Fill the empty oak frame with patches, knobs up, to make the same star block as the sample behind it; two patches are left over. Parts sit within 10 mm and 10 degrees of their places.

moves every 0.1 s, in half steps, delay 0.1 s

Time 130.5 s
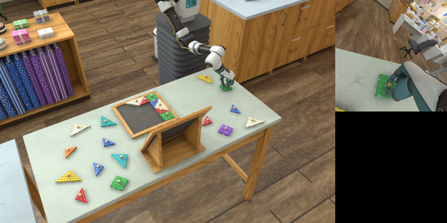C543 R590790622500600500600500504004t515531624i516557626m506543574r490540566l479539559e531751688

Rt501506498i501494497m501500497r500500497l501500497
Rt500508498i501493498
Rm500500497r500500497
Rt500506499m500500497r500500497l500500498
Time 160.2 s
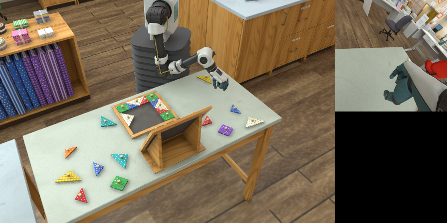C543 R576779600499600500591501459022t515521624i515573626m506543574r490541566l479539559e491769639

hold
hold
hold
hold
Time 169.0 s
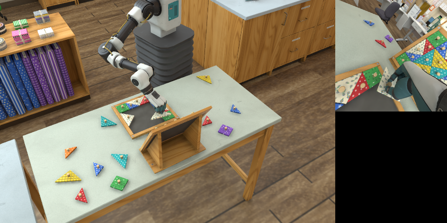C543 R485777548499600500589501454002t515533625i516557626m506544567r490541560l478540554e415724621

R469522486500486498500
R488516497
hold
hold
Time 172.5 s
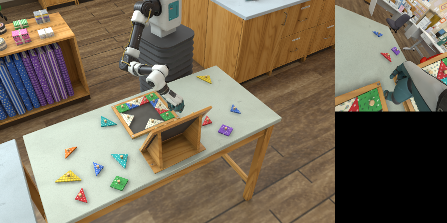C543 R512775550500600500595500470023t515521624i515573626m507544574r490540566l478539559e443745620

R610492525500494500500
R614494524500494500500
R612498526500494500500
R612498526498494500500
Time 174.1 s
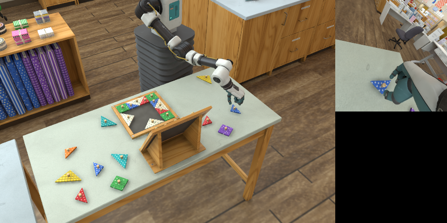C543 R594781568499600501599501486023t515521624i515573626m507544574r490540566l479540559e520733631

hold
hold
hold
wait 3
R498496502
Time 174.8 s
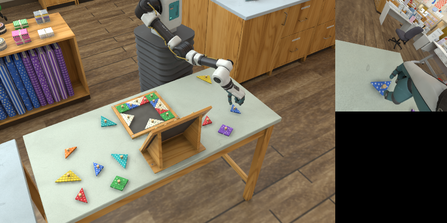C543 R594782568500600500599500486023t515521624i515573626m507544574r490540566l479540559e520733631

hold
hold
hold
R500512504t500505500i500495500
R498528504
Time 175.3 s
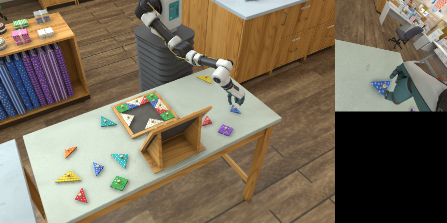C543 R594782568500600500599500486023t515521624i515573626m507544574r490540566l479540559e520733631

R498534504t500505500i500494500
R498528504t500504500i500494500
R500518504t500504500i500494500
R500510502t500504500i500494500
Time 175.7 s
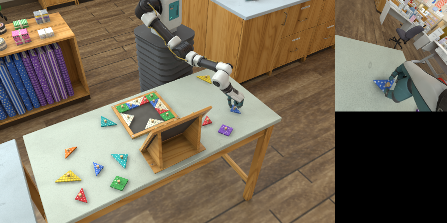C543 R594788569500600500599500486014t515527624i515566626m507544574r490540566l479540559e520733631

Rt500504500i501494500
Rt500504500i501494500
Rt500505500i501494500
Rt500505500i501494500
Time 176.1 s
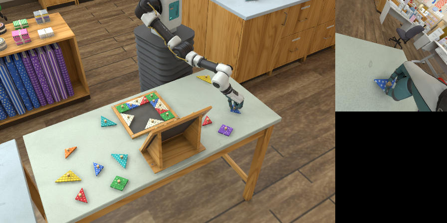C543 R594790568500600500599500486005t515531624i516559626m507544574r490540566l479540559e520733631

Rt500502499i500496499
Rt500506498i500493497m500499498r500500497l500500498
Rm500500497
R500492504t500509498i501492498m500500497r500500497l500500497
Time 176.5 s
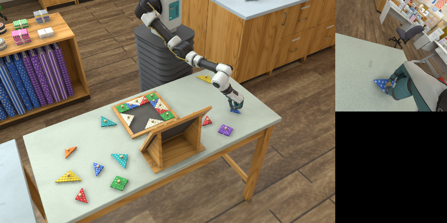C543 R594790568500600500599500486004t515532625i516557626m507544574r490540566l479540559e520733631

R500484504m500500497r500500497
R498466504t501508498m500500497r500500497l500500498
R494452502498502500500m500500497l500501498
R478440500498512500500
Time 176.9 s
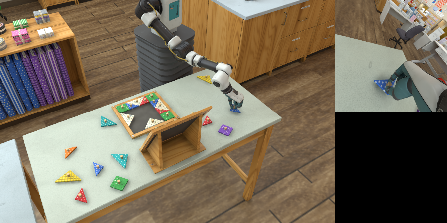C543 R594787569500600500599500486002t515533625i516557626m507544570r490540562l478540556e520733631

R458440499500524500500m500500498r500501498l500501498
R440454496500534500500
R433474495500538500500
R433486495500538500500
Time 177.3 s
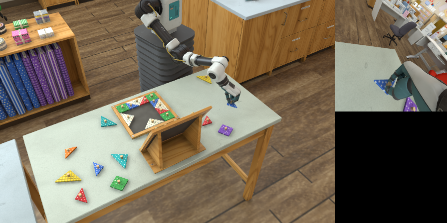C543 R586776568500600499596500471003t515533625i516557626m507544567r490541559l478541554e516741635

R433488495500538500500
R433488495500540502500
R431490495500540502500
R433490495500538500500
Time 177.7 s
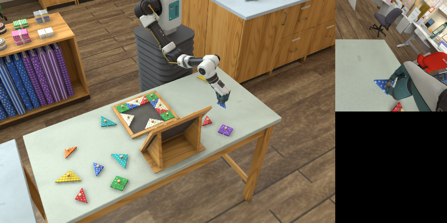C543 R572774566500600500584500446003t515533625i516557626m507544567r490541559l478541553e509750640

R433492495500538500500
R433492495500538500500
R433492495500538502500
R433494495500538502500
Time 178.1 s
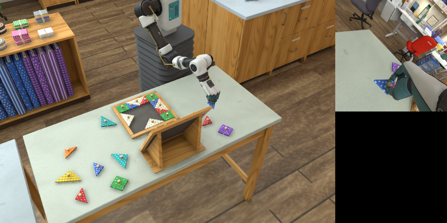C543 R558773564501600500566499425003t515533625i516557626m507544567r490541559l478541553e502755643

R435494494500538502500
R434494497500538500500
R433494495500540500500
R433496495500538500500
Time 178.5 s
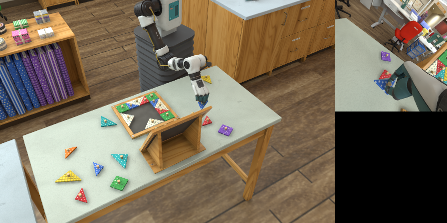C543 R544772562500600500542500409003t515533625i516557626m507544567r490541559l478541553e496759645

R433498495500538502500
R434498497500538502500
R433498495500538502500
R433498495500538500500
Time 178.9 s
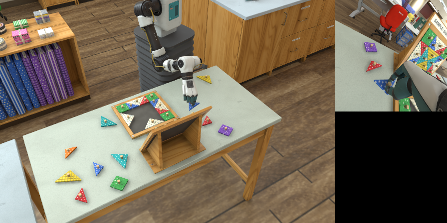C543 R530772560500600500516500401003t515533625i516557626m507544567r490541559l478541553e489761644

R433500495500540500500
R433500495500538502500
R433502495500538502500
R433502495500538500500
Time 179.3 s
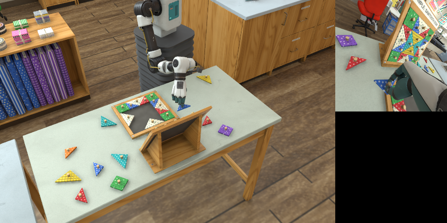C543 R516773558500600500488500401003t515533625i516557626m507544567r490541559l478541553e481762642

R433502495498538500500
R434504497500538502500
R434504497500540502500
R433504495500540500500
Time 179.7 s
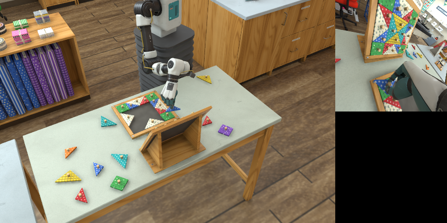C543 R502774557500600500461500408003t515533625i516557626m507544567r490541559l478541553e472762640

R435506494500538500500
R439510494500534502500
R446514496500532502500
R460520499500524500500i502491497m500500499r500501500
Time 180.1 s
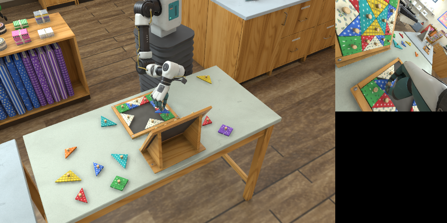C543 R488776555500600500438500422003t515533625i516557626m507544567r490541559l478541553e463761636

R474522500500516500500
R488514501
R496504500
hold
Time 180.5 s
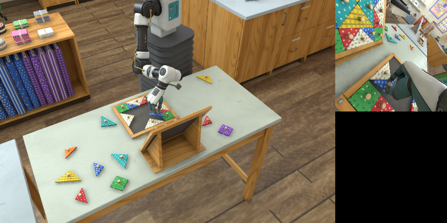C543 R482781554500600500428500430003t515533625i517557626m507544566r490542559l478541553e459760635

hold
R502510500498506500500
R504522498498512500500
R504526500500510500500
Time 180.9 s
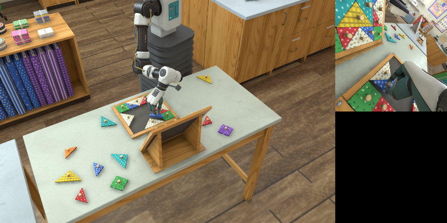C543 R482783554500600500426500432003t515533625i517557626m507544566r490542559l478541553e459760636

R502520500
R502512500
R504506500
R508502497
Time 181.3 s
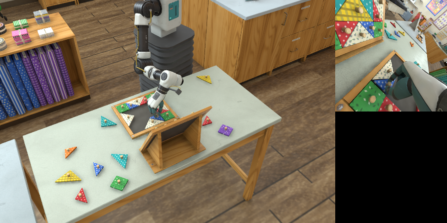C543 R482787553500600500424500435003t515533625i517557626m507544566r490542559l478541553e461761636

R512500495
hold
hold
Rt502507498
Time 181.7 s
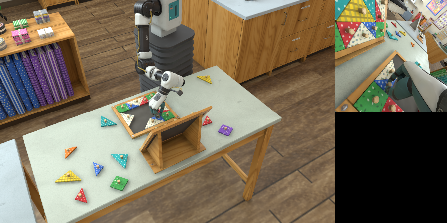C543 R484788552500600500424500435003t515533625i517557626m507544566r490542559l478541553e464761636

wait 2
Rt501504499i500496499
R502496502t499500500i500501500
R502494502t500498500i500502500
R500492502t500496500i500504500
R500486502t500490500i499512499m500500502r500500502l500500501
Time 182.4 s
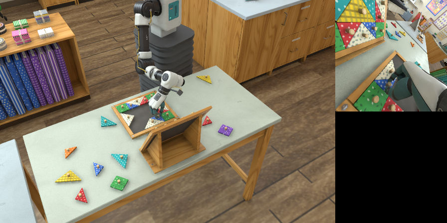C543 R484787552500600500424500434006t515531625i517558626m507544566r490542559l478541553e464761636

R500480502t500487500i499515499r500499504l501499504
R506468502t500493499r500499505
R516458501500496500500t500498500i499505500m499500506r500498503l500500503
R544456497500486500500t500501500r500500502l500500502
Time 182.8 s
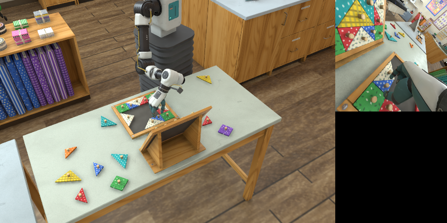C543 R485783552500600500425500434023t515520624i516573625m507544568r490541564l479540557e464760635

R574462495500478500500m500500505r500500502
R600472491500472500500m500500502
R608482491500468500500l500499501
R609490489500466500500
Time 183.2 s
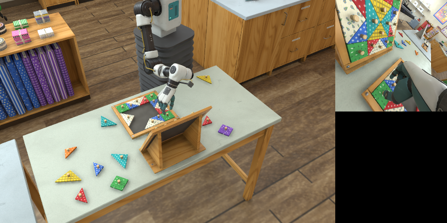C543 R500777551500600500436500423023t515521625i515573626m506544574r490540566l479540559e476759634

R609492489500466500500
R608496491498468500500
R608498491498468500500
R608502491500468498500
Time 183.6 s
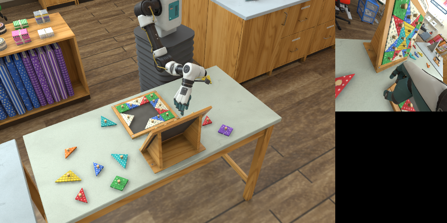C543 R523776548499600500457500410023t515521625i515573626m506543574r490540566l478539559e493755635

R606504491500468498500
R600508491500470498500
R588512492498474500500
R564516496498480498500
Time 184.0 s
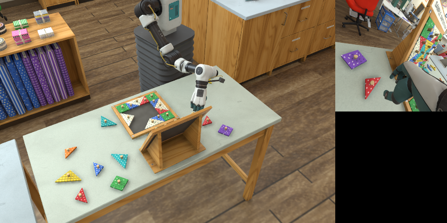C543 R545778546499600500478500403023t515521625i515573626m506543574r490540566l478539559e506749635

R542518499500486498500
R520510501
hold
hold
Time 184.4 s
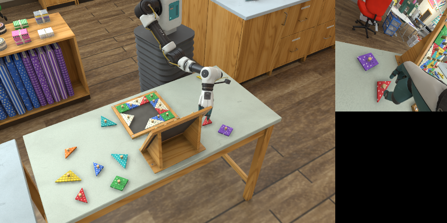C543 R553781545500600500486500401023t515521625i515573626m506543574r490540566l478539559e510745635

hold
R500514502498500500500t500506500i500494500
R500532502
R498538504i500494500
R498528502t500505500i500494500
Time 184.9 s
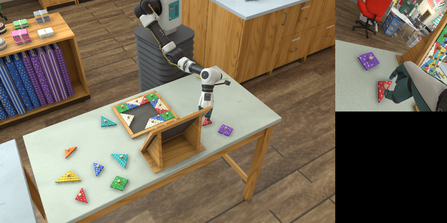C543 R553785545500600500486500401017t515525625i515569626m506543574r490540566l478539559e510746635

R498518502t500505500i500494500
R500510504t500505500i501494500
R500502504t500505500i501493500
Rt500505500i501494500
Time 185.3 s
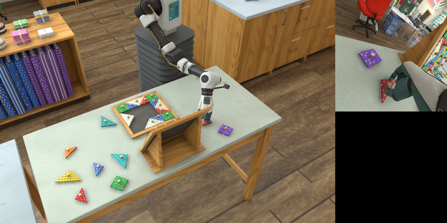C543 R553790545500600500486500401008t515530625i515562626m506544574r490540566l478539559e509746635

Rt500505500i501493500
Rt500501499i500497499
Rt500505498i500493497m500500499r500500499l501500499
R500494502t500507498m500500497r500500497l501500497
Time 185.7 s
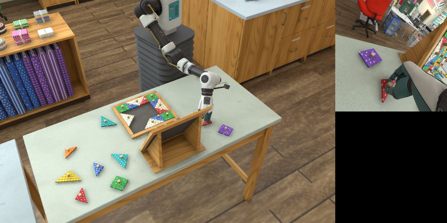C543 R553790545500600500486499401003t515533625i516558627m506544574r490540566l478539559e509747635

R500488502t501508498i501494498
R500474502500498500500m500500497r500500497
R498458504m500500497r500500497l500501498
R491444511500492500500
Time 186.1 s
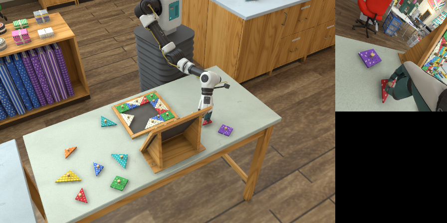C543 R553788545500600500486500401002t515533624i516557626m506544571r490540563l479539557e509746635

R479442521500478500500i501493498m500500497r500501498l500501498
R468452530500468500500
R462466535500462500500
R460480537500460500500m500500498r499501499l500500499
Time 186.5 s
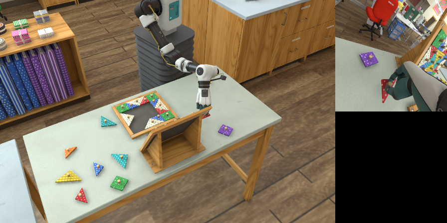C543 R549778548500600500500500400002t515534624i516557626m506544568r490541560l479540554e505750638

R460488537500460500500
R462492537502460500500
R462494535502460500500
R462496535500458500500
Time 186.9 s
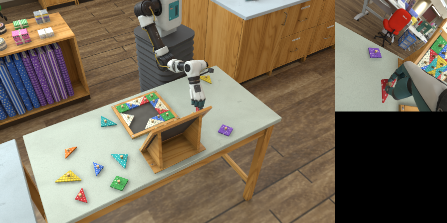C543 R540775556500600500528500404002t515534624i516557626m506544566r490542559l478540553e494758641

R460498537500458500500
R460498537500460500500
R462498537500460500500
R462500537502460500500
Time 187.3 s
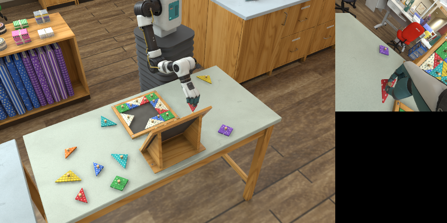C543 R532775562500600499555500416002t515534624i516557626m506544566r490542559l478540553e480762642

R460502537502460500500
R462502535500462500500
R466502532500466500500
R474500526502472500500
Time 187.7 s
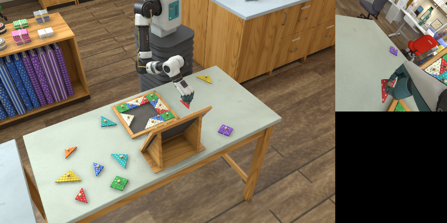C543 R524776569500600499576500435002t515534624i516557626m506544566r490542559l478540553e461763640

R479500519502478500500
R487500513500486500500
hold
R502498504500498500500
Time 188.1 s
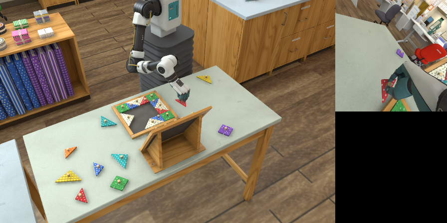C543 R519777573500600500586500449002t515534624i516557626m506544566r490542559l478540553e449760638

hold
hold
R500496500
hold
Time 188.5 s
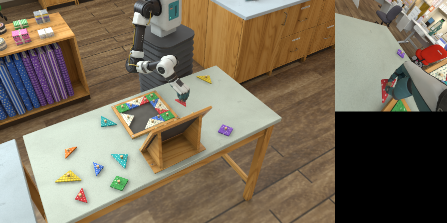C543 R519777574500600500586500450002t515534624i516557626m506544566r490542559l478540553e449760638

hold
B498498502
B495495503
B493492505
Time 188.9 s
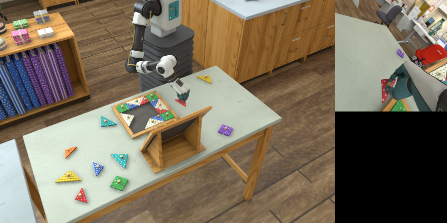C543 R519777573500600500586500450002t515534624i516557626m506544566r490542559l478540553e448760638

B491490507
B489488508
B487485510
B485482512
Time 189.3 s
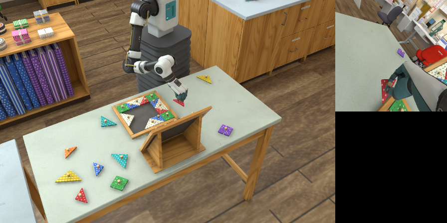C543 R516777574500600500587500451002t515534624i516557626m506544566r490542559l478540553e444760637

B483480513
B480478514
B479477516
B478475517
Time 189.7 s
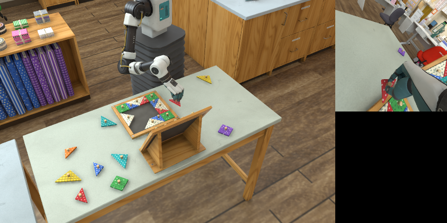C543 R510777574500600500589500455002t515534624i516557626m506544566r490542559l478540553e435760635

B476473518
B474471519
B473469520
B473468521
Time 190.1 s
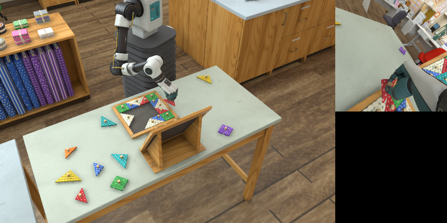C543 R501777575500600500592500460002t515534624i516557626m506544566r490542559l478540553e424760631

B471467522
B471467523
B470465523
B469464523
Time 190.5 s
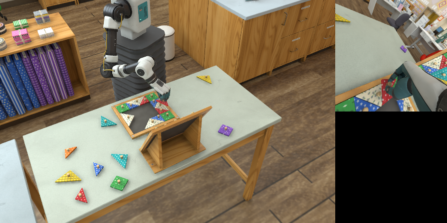C543 R491777575500600500594500466002t515534624i516557626m506544566r490542559l478540553e410760626

B468464524
B469464524
B469464524
B469464524
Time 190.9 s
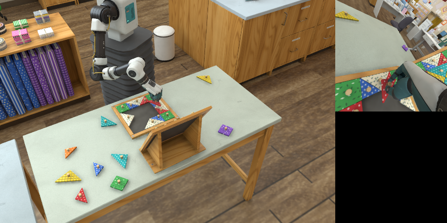C543 R480777574500600500596500473002t515534624i516557626m506544566r490542559l478540553e395760619

B469464524
B469464524
B470466523
Rt500507498 B470466523
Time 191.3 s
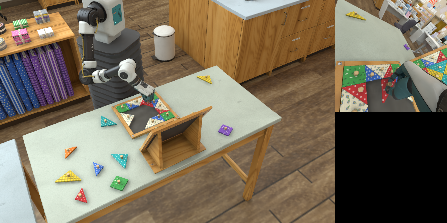C543 R469777572500600500598500480002t515534624i516557626m506544566r490542559l478540553e381760611

B471467522
B472468521
B473470520
B475472519
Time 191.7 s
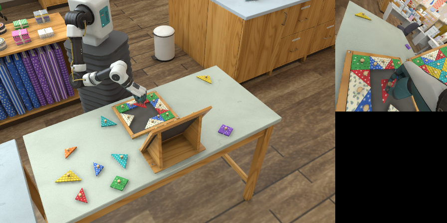C543 R458777570500600500599500487002t515534624i516557626m506544566r490542559l478540553e369760603

B477473518
B478474517
B479477515
B481478514
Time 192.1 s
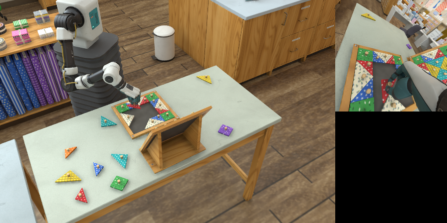C543 R450777568500600500600500492002t515534624i516557626m506544566r490542559l478540553e359760595

B483480513
B485483512
B487486510
R504498504500500500500 B489488508
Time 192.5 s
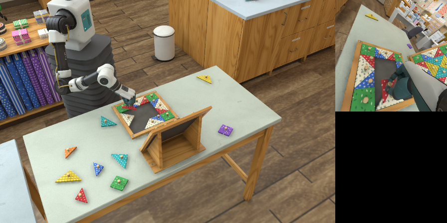C543 R444777565500600500600500496002t515534624i516557626m506544566r490542559l478540553e352760589

B491490506
B493493505
B496495504
hold
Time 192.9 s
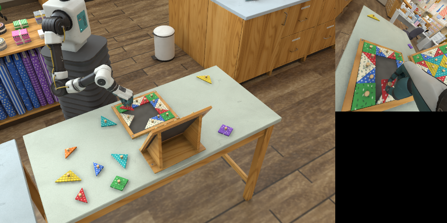C543 R441777564500600500600500498002t515534624i516557626m506544566r490542559l478540553e348760586

hold
hold
hold
hold
